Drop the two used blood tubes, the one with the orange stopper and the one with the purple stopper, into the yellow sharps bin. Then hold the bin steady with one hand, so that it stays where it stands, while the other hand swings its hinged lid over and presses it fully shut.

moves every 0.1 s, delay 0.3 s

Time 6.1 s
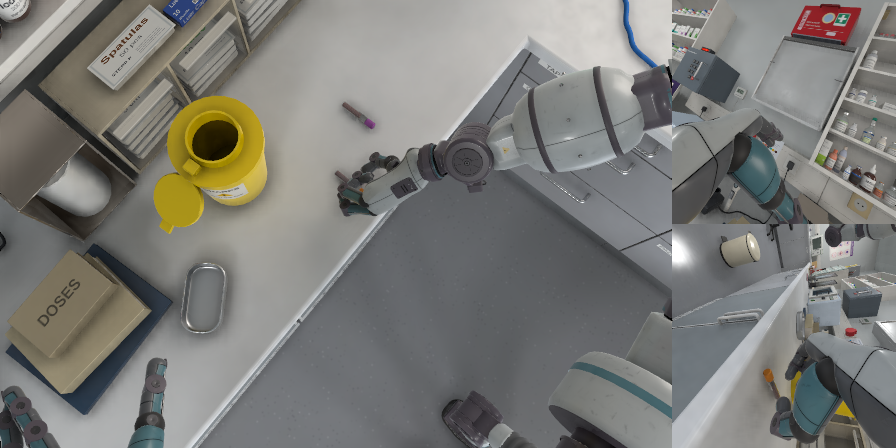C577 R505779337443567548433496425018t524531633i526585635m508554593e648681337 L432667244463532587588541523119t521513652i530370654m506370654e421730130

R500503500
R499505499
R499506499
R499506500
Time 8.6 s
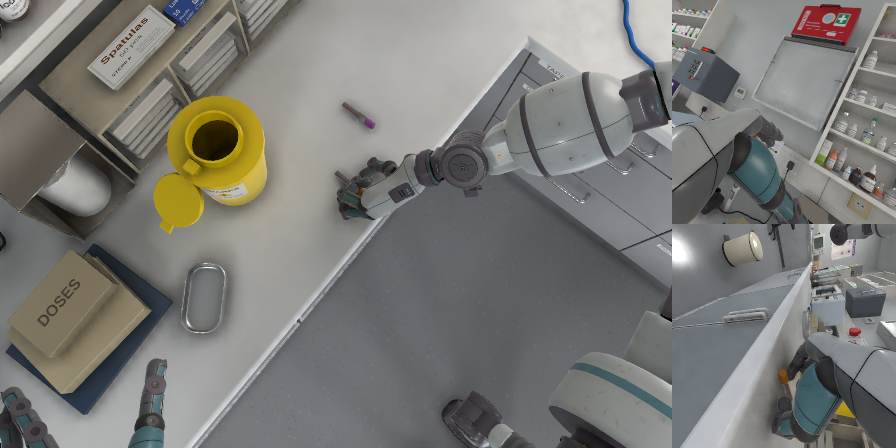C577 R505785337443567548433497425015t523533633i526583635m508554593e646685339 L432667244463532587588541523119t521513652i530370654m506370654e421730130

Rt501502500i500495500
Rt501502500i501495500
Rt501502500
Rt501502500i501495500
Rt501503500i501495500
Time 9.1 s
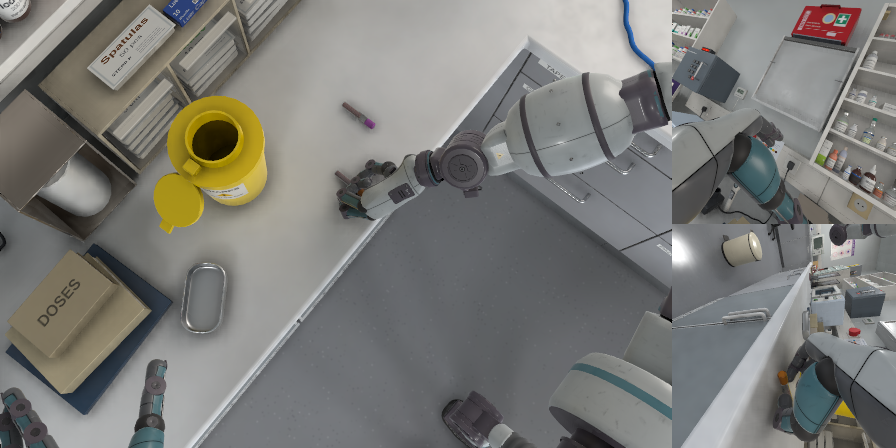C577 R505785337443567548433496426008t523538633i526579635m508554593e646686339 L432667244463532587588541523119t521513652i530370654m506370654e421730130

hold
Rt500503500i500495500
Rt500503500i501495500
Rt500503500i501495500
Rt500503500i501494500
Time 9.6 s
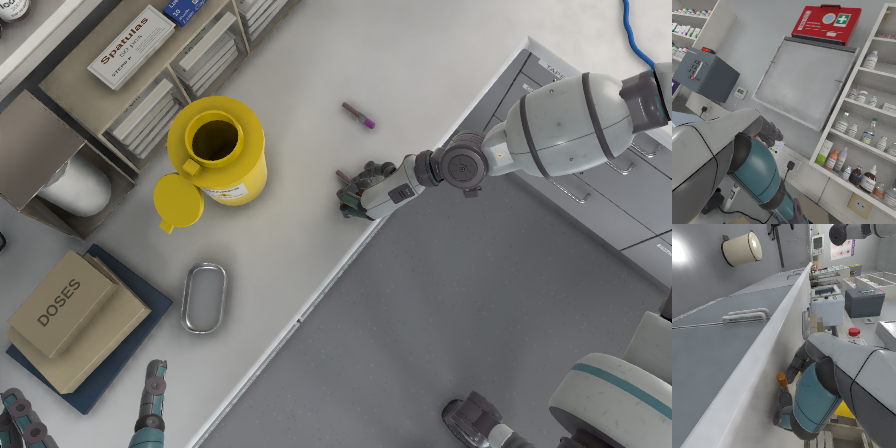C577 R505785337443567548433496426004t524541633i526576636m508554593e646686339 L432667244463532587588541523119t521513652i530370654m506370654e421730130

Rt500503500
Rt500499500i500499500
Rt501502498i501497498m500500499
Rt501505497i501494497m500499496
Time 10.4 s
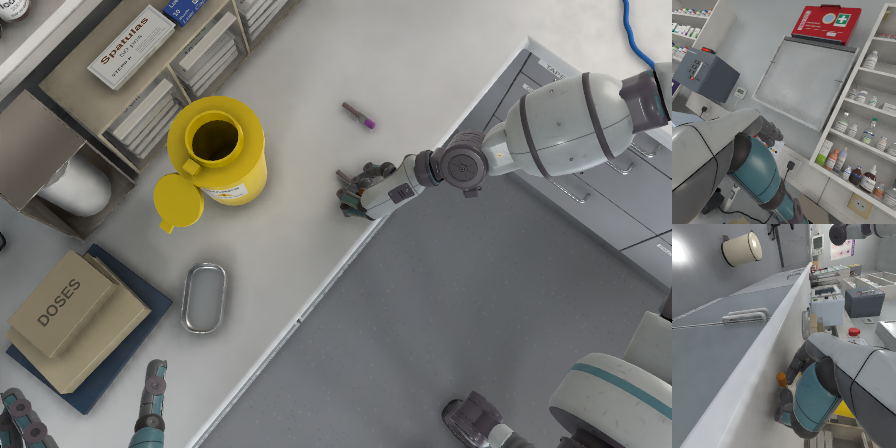C577 R505785337443567548433496426000t524545632i527573635m508554592e646686339 L432667244463532587588541523119t521513652i530370654m506370654e421730130

R495474501497501501500t500501499i500498499m500500496
R487463501493502503500t500500499m500500497
R480455502488503504500i500499499m500501498
R476450504485504505500t500501500m500501500
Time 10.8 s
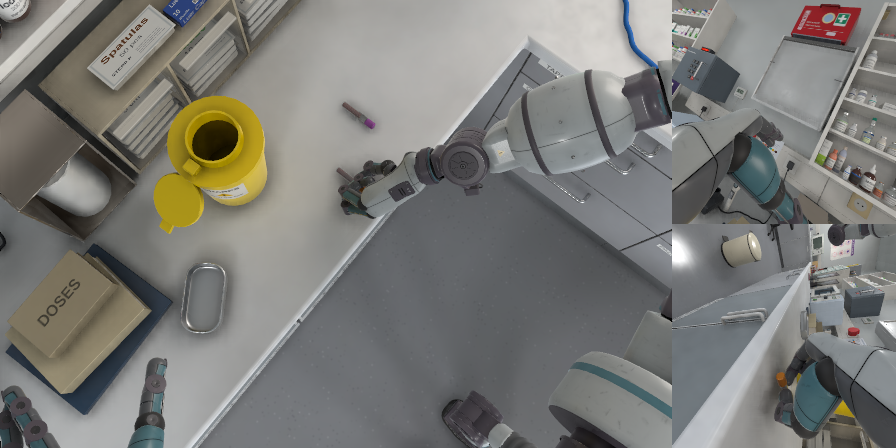C577 R505782337443567547433496426000t524544633i527572635m509554586e647683338 L432667244463532587588541523119t521513652i530370654m506370654e421730130

R475448504484504505500t500502500m500501501
R475447503484504505500
R475447502484504506500
R475448503484505506500m500500501
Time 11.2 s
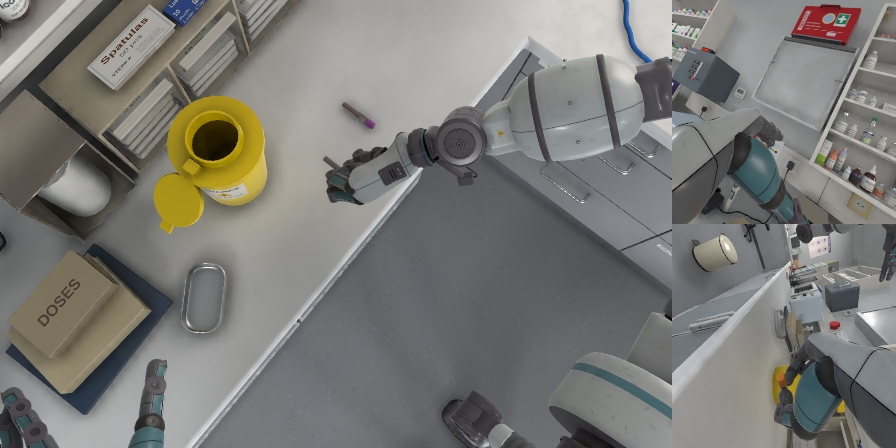C577 R497764337441571539431481430000t524543632i527572635m509554583e649682337 L432667244463532587588541523119t521513652i530370654m506370654e421730130

R475450504484505506500t500502499i500498499
R474455504483505505500
R474462504481505504500m500500499e485505507
R474470504481506503500
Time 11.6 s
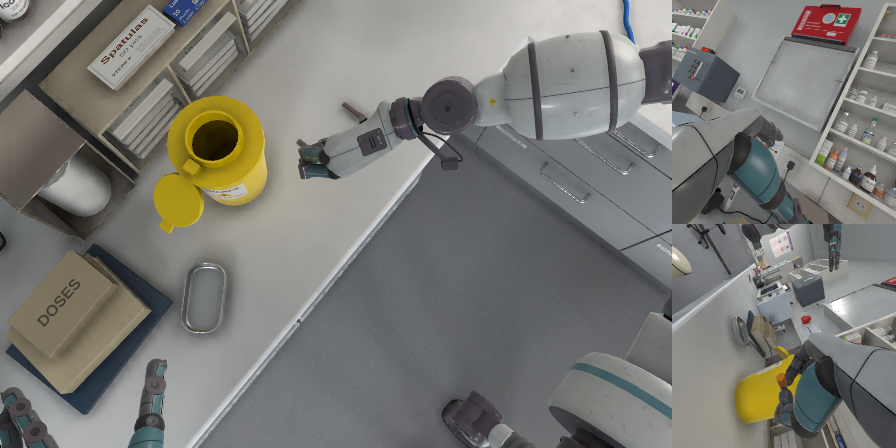C577 R487742338438574526429461442000t524544633i527572635m509555584e646680337 L432667244463532587588541523119t521513652i530370654m506370654e421730130

R476477504481506503500
R477482503481506502500
R477488503481506501500
R477492503481506500500
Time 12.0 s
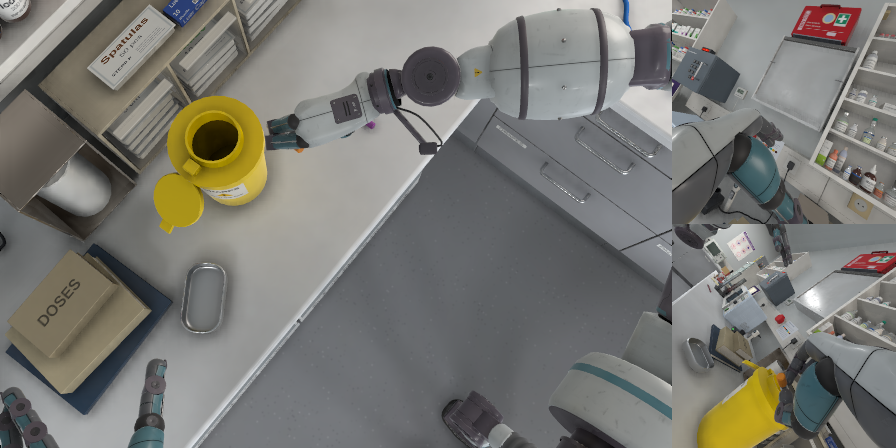C577 R476725338436576511427445460000t524544633i527572635m509555584e640678339 L432667244463532587588541523119t521513652i530370654m506370654e421730130

R478496504481506500500
R479499504481506500500
R480502503481506499500
R480504503481505498500
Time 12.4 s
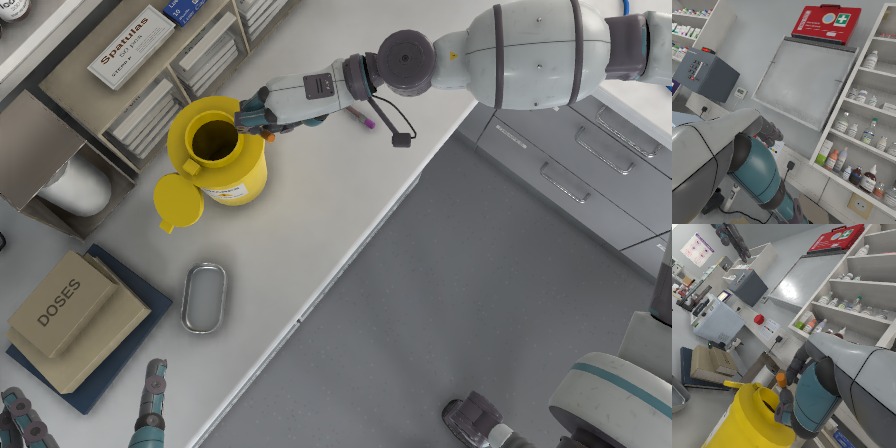C577 R466719339436577494425436483000t524544633i527572635m509555584e632678341 L432667244463532587588541523119t521513652i530370654m506370654e421730130

R481507503481505498500
R482508502483505498500i500498500
R484508503484505498500
R487507502488504499500m500500501
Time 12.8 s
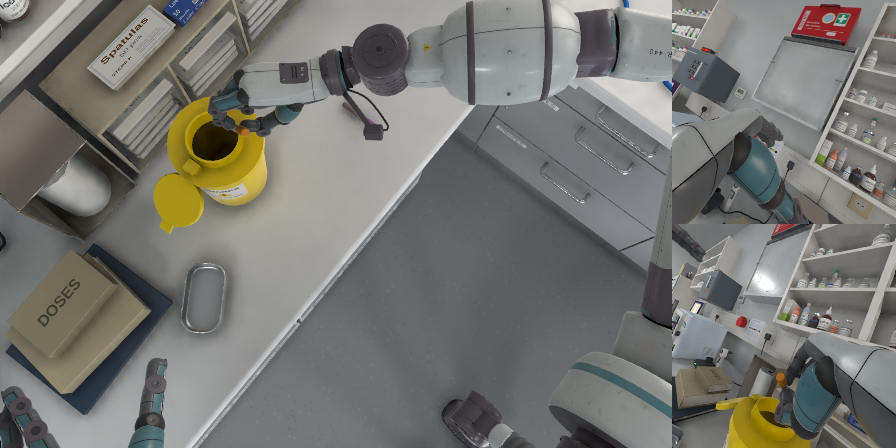C577 R458720340437574478423437507000t524544633i527572635m509555584e623679343 L432667244463532587588541523119t521513652i530370654m506370654e421730130

R491505501492503500500
R496502500496502500500
R500501500
hold
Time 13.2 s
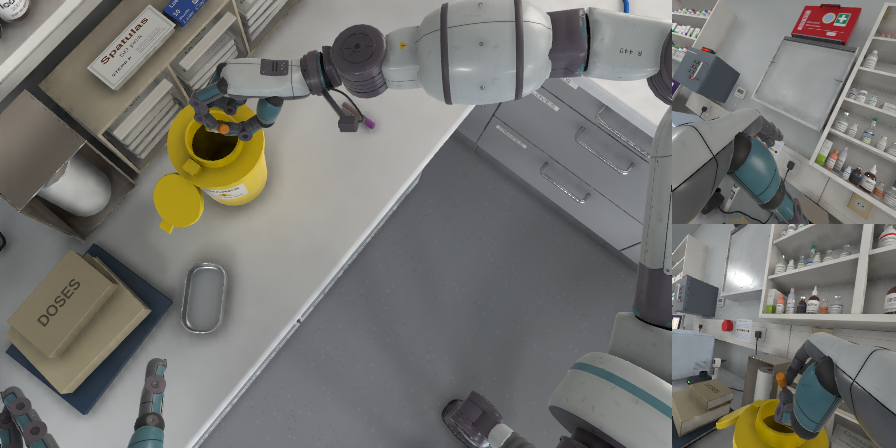C577 R451723340437570465422443526000t524544633i527572636m509555584e616681345 L432667244463532587588541523119t521513652i530370654m506370654e421730130

hold
R500501500
Rt500501500i500499500
R500502500t500499500i500501500
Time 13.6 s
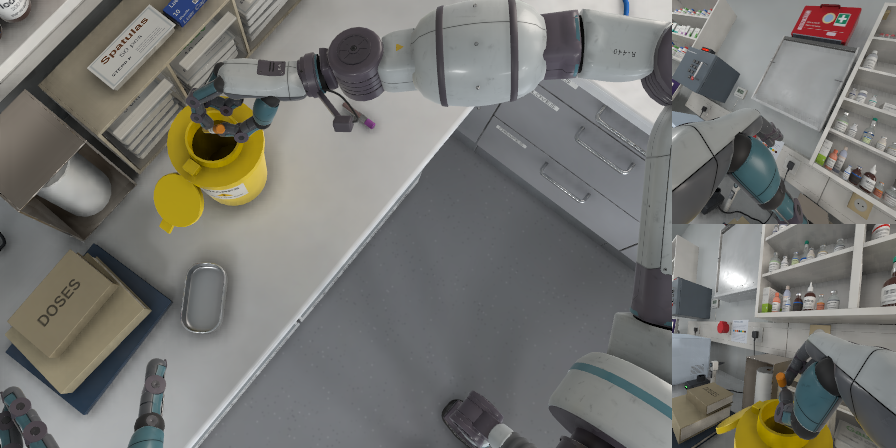C577 R450723340437568464423444529000t524544633i527572636m509555585e615683345 L432667244463532587588541523119t521513652i530370654m506370654e421730130

hold
R500502500t500499500i500501500
Rt500499500i500501500
Rt500497500i499503500
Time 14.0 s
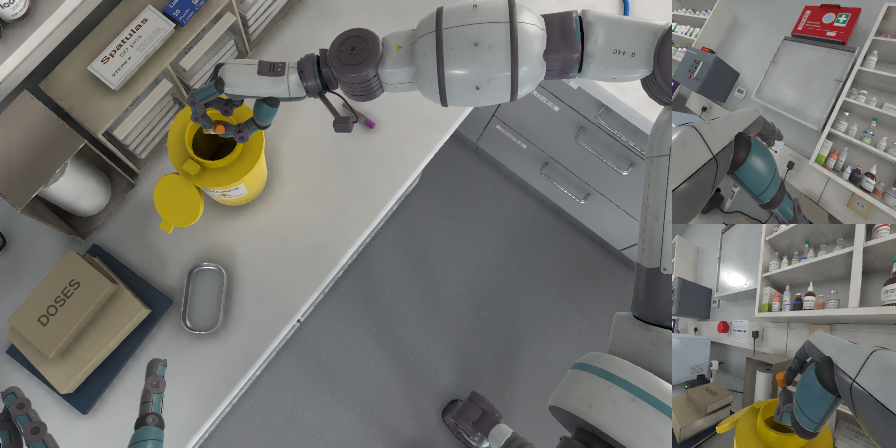C577 R450724340437568464423444529000t524544633i527573636m509555585e616683345 L432667244463532587588541523119t521513652i530370654m506370654e421730130

Rt500493500i499507499m500500502
Rt500490501i499510500m500499505
R500499500t500491502i499508500m500499506
R503498502503499500500t500495500m500500505
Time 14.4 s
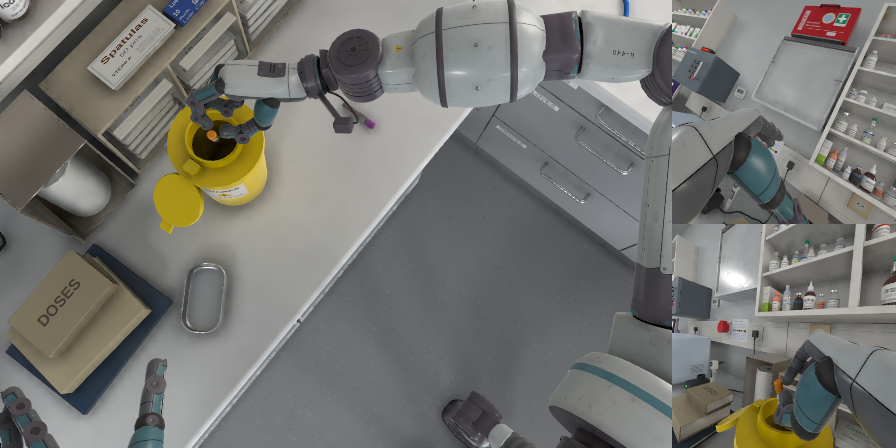C577 R450724340437568464423444529002t524542633i527574636m509555585e615684346 L432667244463532587588541523119t521513652i530370654m506370654e421730130

R507498504507498501500m500500503
R513498506512497502500
R517500507515496502500m500500501
R519500509517495502500
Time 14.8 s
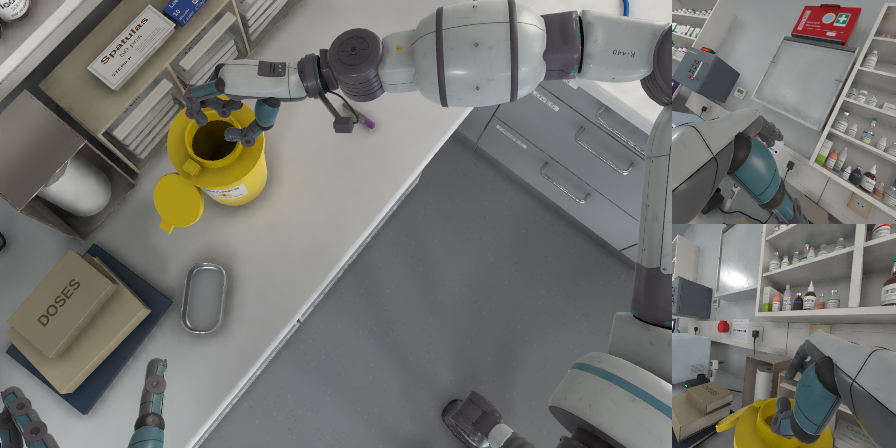C577 R450724340437569464422443528016t524532634i525584636m509554591e616683345 L432667244463532587588541523119t521513652i530370654m506370654e421730130

R520501510518495502500
R520502509519495502500
R521504509519495501500
R522506510519494501500
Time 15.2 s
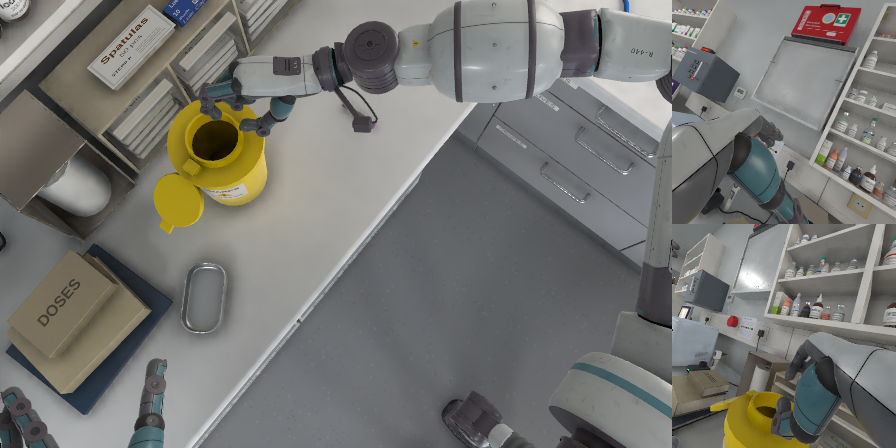C577 R456724344436573476423437512017t524532633i525585636m509554592e622683345 L432667244463532587588541523119t521513652i530370654m506370654e421730129

R523509512519494501500
R524511512519494500500
R524514512518495500500e520507497
R525517511518495499500e520509497
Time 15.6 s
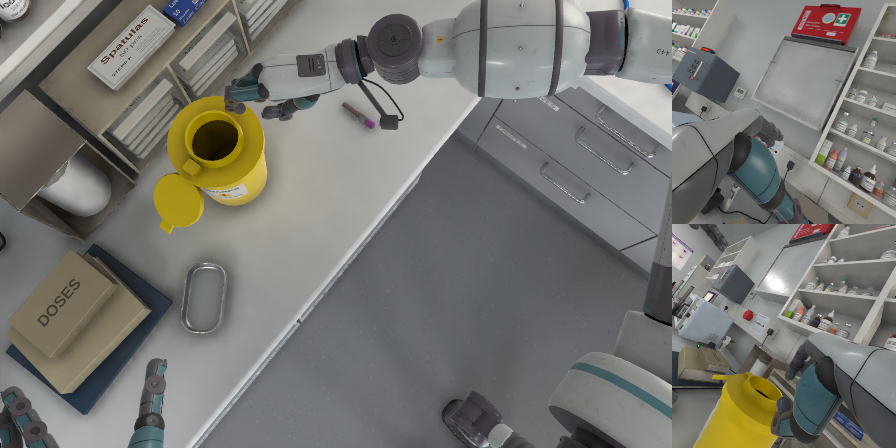C577 R465725349435576492425435488017t524532633i525585636m509554592e630685344 L432667244463532587588541523119t521513652i530370654m506370654e421730130

R526520513519495498500e520511497
R527524514519494498500e519511497
R528530514518494497500e520509496
R529535514518495496500e518510496
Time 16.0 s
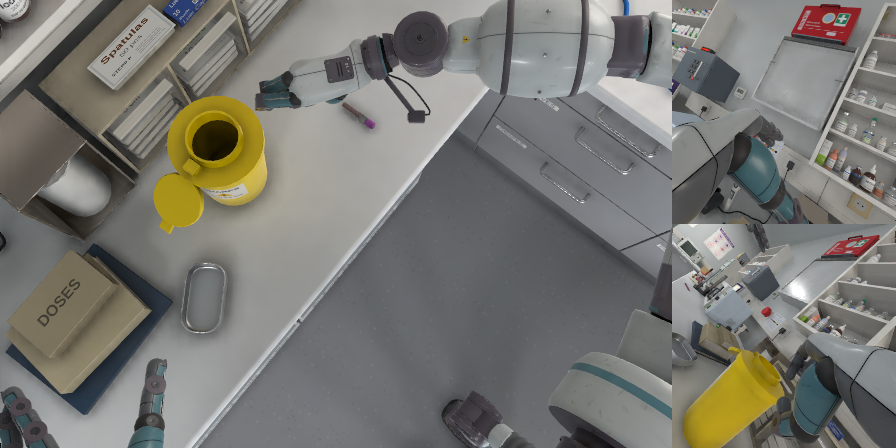C577 R475731354435575509427441465017t524532633i525585636m509554592e639688343 L432667244463532587588541523119t521513652i530370654m506370654e421730130

R530539515518495495500e517511496
R530542516517495494500e517512496
R530544516517496494500
R530544516516496494500
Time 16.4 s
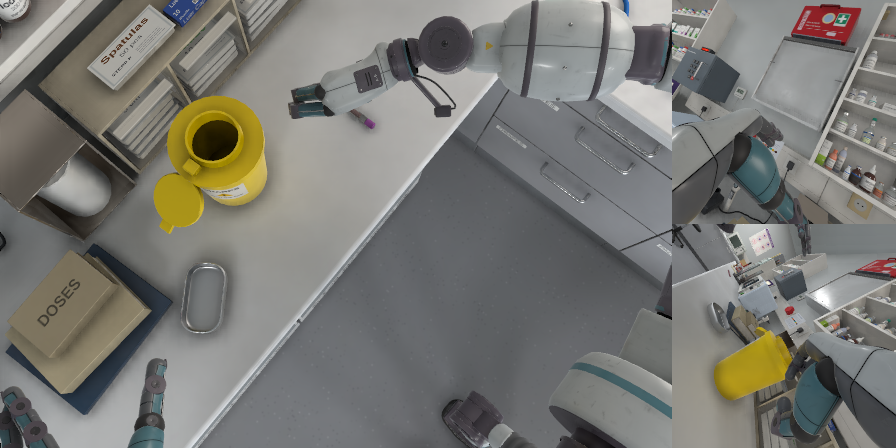C577 R487743361436573524429456445017t524532633i525585636m509554592e648694341 L432667244463532587588541523119t521513652i530370654m506370654e421730129

R528543514516496494500
R522542511515496495500
R515540507513497496500
R508533504509498497500
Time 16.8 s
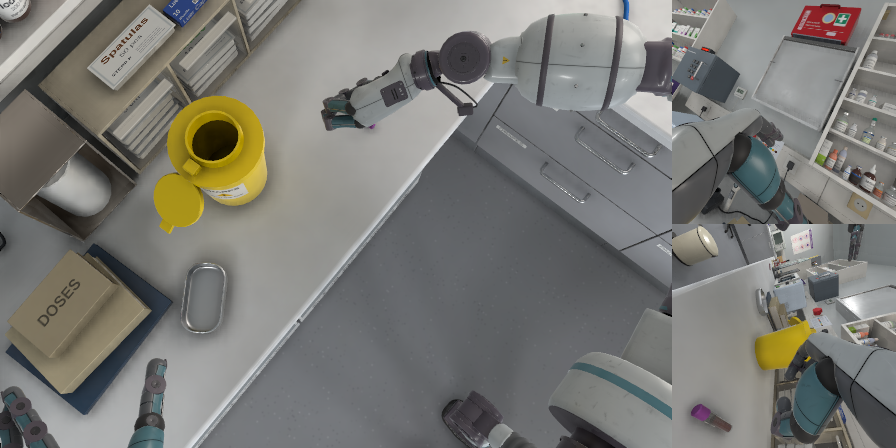C577 R500761369439570538431477432017t524532633i525585636m509554592e655700339 L432667244463532587588541523119t521513652i530370654m506370654e421730130

R503524502506498498500
R501513500
R500504499501500500500
hold
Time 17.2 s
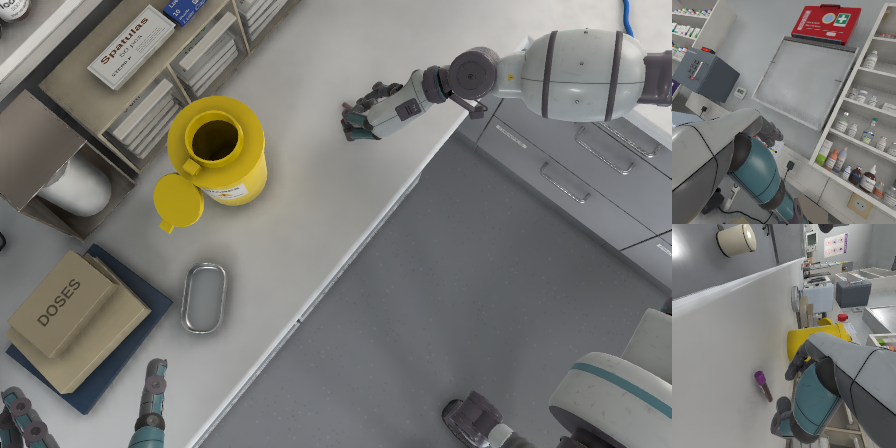C577 R507777373441565548433494426017t524532633i525585636m509554592e658704339 L432667244463532587588541523119t521513652i530370654m506370654e421730130

hold
R500500501
R500502501
R500504500
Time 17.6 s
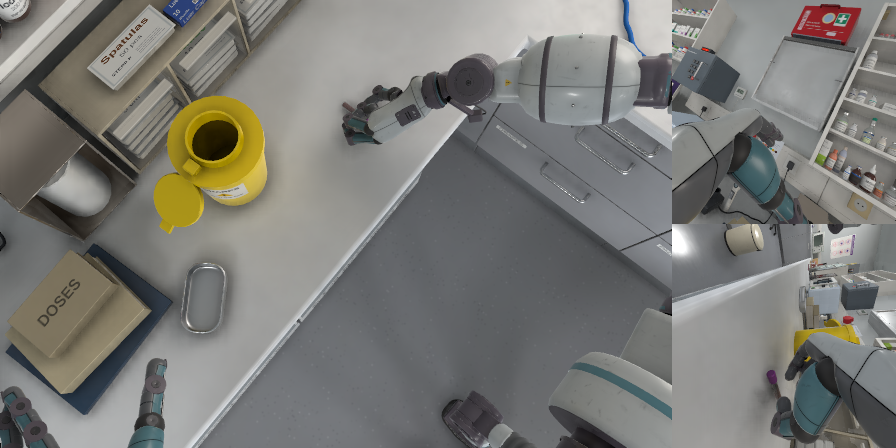C577 R508780373441564549434496425017t524532633i525585636m509554592e657705339 L432667244463532587588541523119t521513652i530370654m506370654e421730130

R500506500
R500506500
R500506500
R500505500
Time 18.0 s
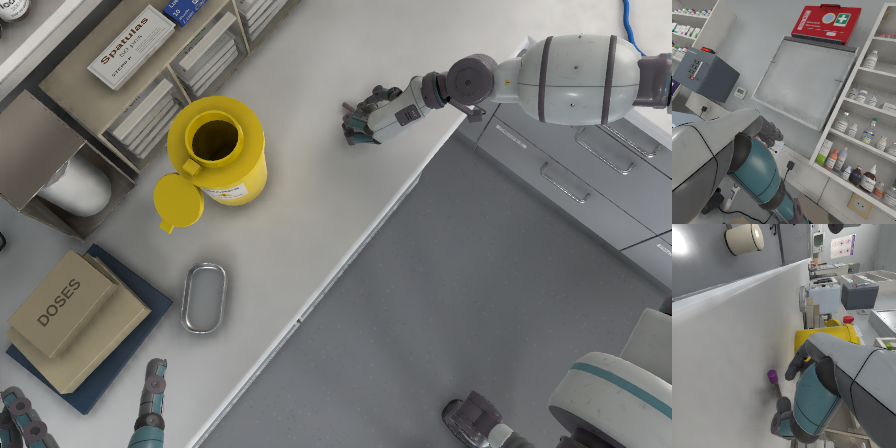C577 R507781373441564549434496425017t524532633i525585636m509554592e657705339 L432667244463532587588541523119t521513652i530370654m506370654e421730130

R501505500
R500505500
R500505500
R500506500
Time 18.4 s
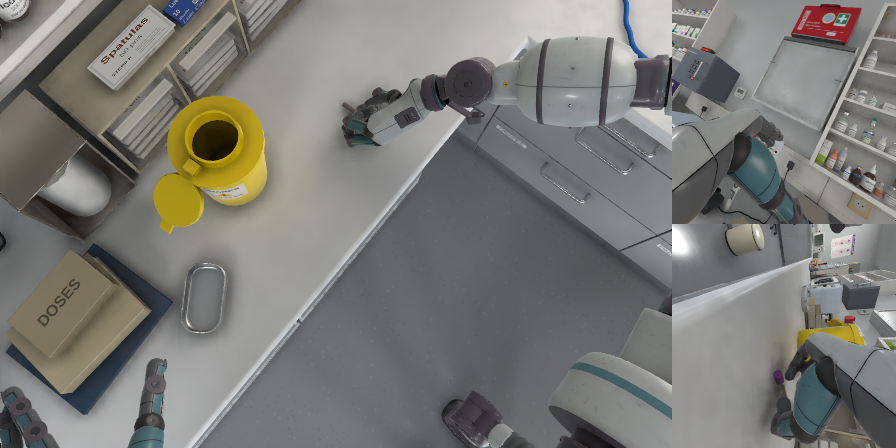C577 R507784373441564549434496425017t524532633i525585636m509554592e657706340 L432667244463532587588541523119t521513652i530370654m506370654e421730130

R500500500
Rt501500501
hold
hold
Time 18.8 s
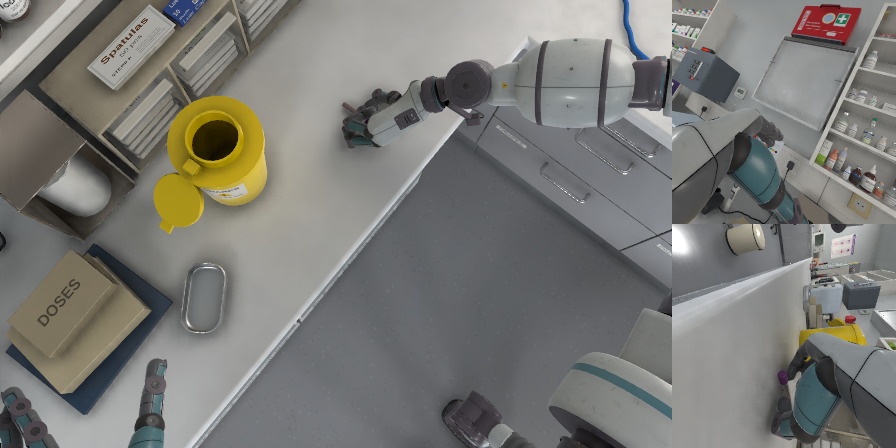C577 R507785373441563550434496425017t523532633i525585636m509554592e656707340 L432667244463532587588541523119t521513652i530370654m506370654e421730130

hold
hold
R500503500t501502500i500498500
R500504500t501505500i501494500
R501504500
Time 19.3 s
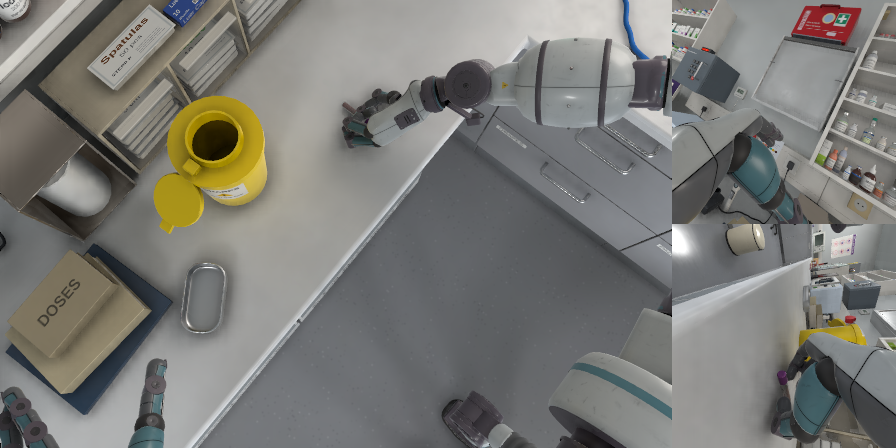C577 R507785373441564549434496425017t523532633i525585636m509554592e656707340 L432667244463532587588541523119t521513652i530370654m506370654e421730130

Ri501494499
Ri501494499
hold
Rt501502500i501495500
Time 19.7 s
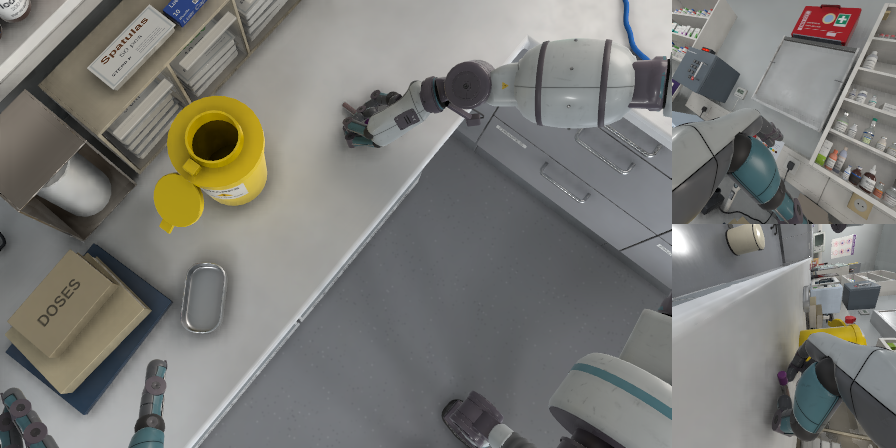C577 R507785373441563550434496425011t523536633i526581636m509554592e656707340 L432667244463532587588541523119t521513652i530370654m506370654e421730130

Rt501502500i501495500
Rt501503500
Rt501503500i501495500
Rt500504500i500495500
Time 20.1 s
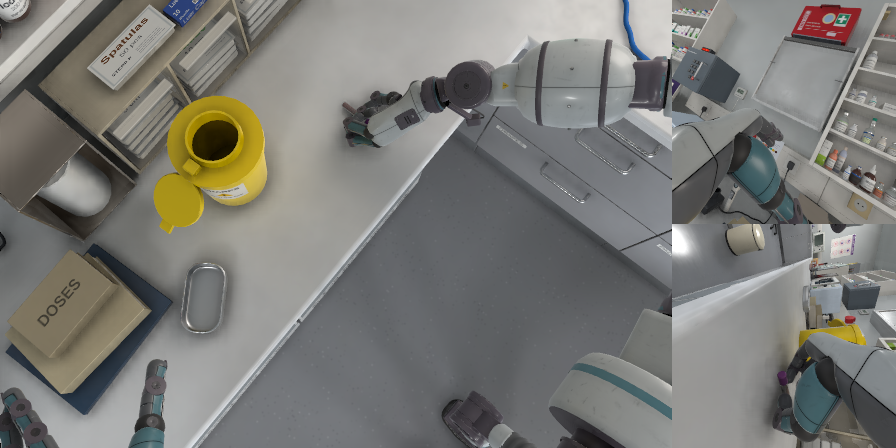C577 R508785372441563549434496425008t524538633i526577635m509554592e657707340 L432667244463532587588541523119t521513652i530370654m506370654e421730130

Rt500504500i501495500
Ri501495500
Rt500503500i501494500
Rt500504500
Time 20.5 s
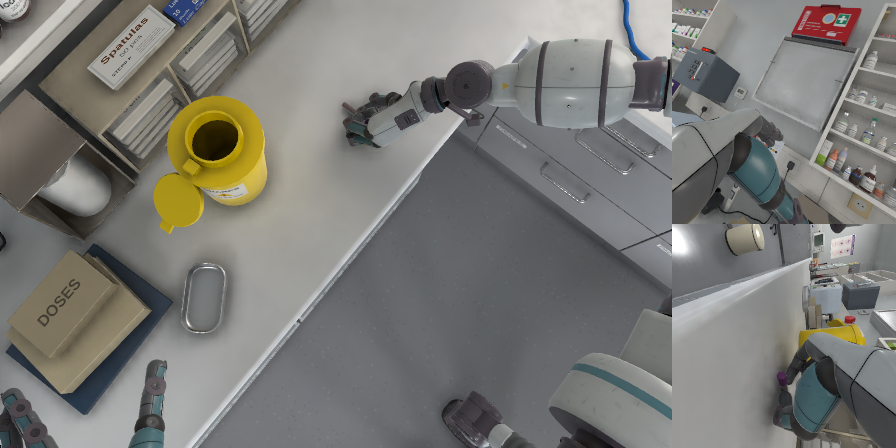C577 R507785372441563549434496425002t524541633i527574636m509554592e657707340 L432667244463532587588541523119t521513652i530370654m506370654e421730130

Rt500500499i500498498
Rt501503498i501495497m500500498
Rt501506496i501492495m500499496
hold
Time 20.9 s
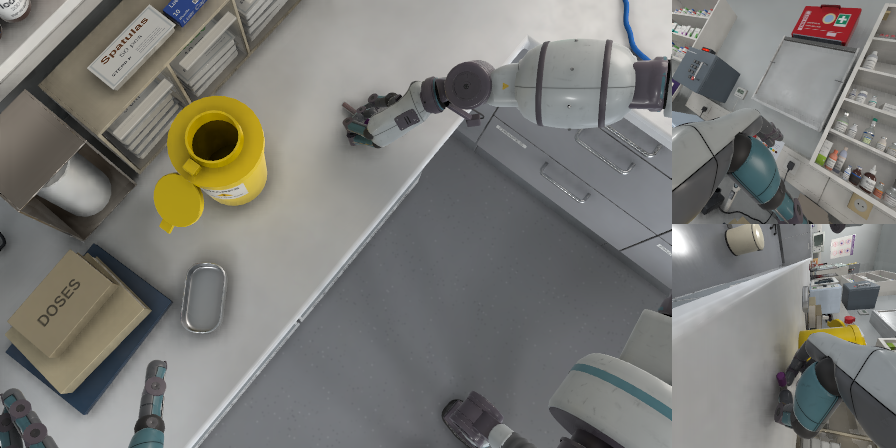C577 R507784372440563549434496425000t524544634i527572636m509554592e657707340 L432667244463532587588541523119t521513652i530370654m506370654e421730130

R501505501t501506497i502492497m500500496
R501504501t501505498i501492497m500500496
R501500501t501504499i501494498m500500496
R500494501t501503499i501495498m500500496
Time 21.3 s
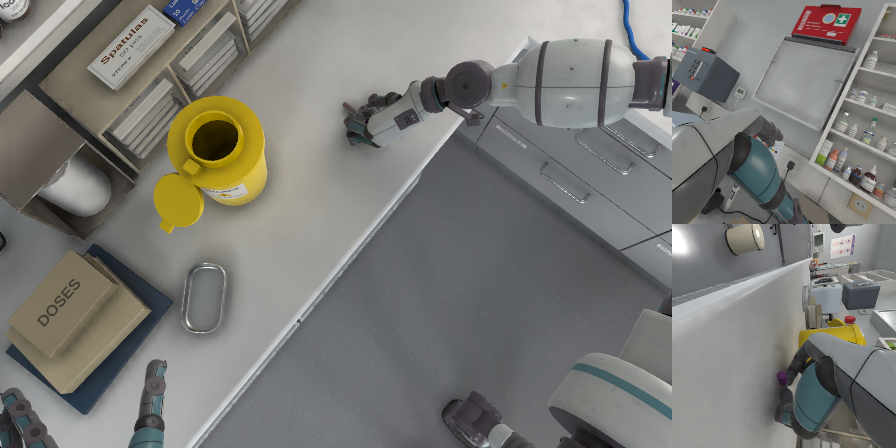C577 R507785372441563549434496425000t524544632i527572635m509553589e657707340 L432667244463532587588541523119t521513652i530370654m506370654e421730130

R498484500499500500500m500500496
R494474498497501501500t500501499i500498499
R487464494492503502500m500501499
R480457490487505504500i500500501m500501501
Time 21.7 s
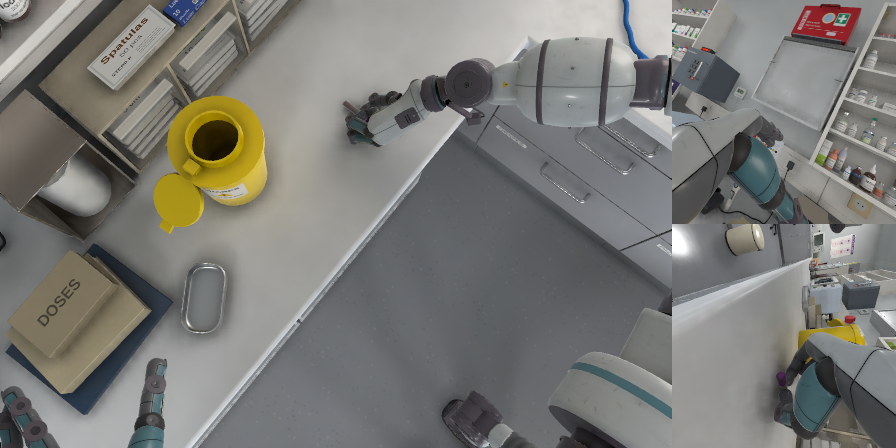C577 R507783373441564549434496425000t524544633i527571635m509554584e657707340 L432667244463532587588541523119t521513652i530370654m506370654e421730130

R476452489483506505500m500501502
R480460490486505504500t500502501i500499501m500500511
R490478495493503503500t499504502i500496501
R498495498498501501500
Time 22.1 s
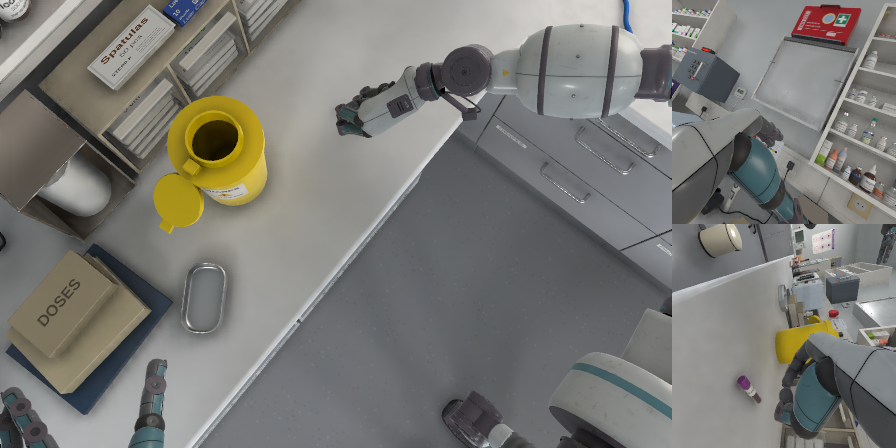C577 R502768369440568543430483430000t525545632i527569635m509555582e655700339 L432667244463532587588541523119t521513652i530370654m506370654e421730130

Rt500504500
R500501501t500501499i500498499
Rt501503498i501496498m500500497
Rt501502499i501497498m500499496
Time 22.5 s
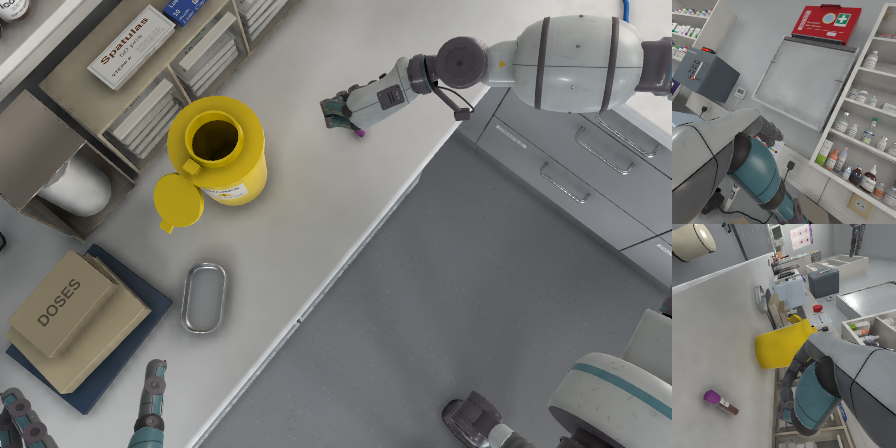C577 R498759367440570538428474435000t524548634i527566636m509554593e653696340 L432667244463532587588541523119t521513652i530370654m506370654e421730130

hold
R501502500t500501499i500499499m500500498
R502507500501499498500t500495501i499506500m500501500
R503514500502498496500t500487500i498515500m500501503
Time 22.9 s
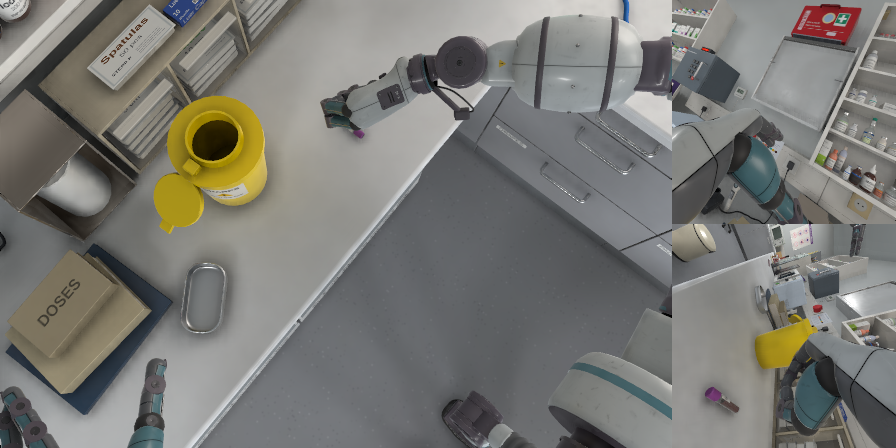C577 R497760367440570538428474435000t524549633i528565635m509554590e653696340 L432667244463532587588541523119t521513652i530370654m506370654e421730130

R504519500504497494500t500484502i498516500
R505523500504496493500t500487502i498513500m500500503
R505524500504496493500t500494500i499507500m500500502
R505525500504496493500
